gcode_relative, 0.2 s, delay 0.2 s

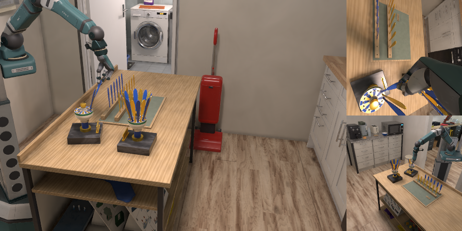R 312 -540 275, -51 -13 -85, 85 -16 -49, 0, tips 16 37 124, 18 50 125, 6 45 63. Base. Camera -400 -1989 882, 57 69 -45, 78 -62 3

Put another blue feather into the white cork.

G4 P0
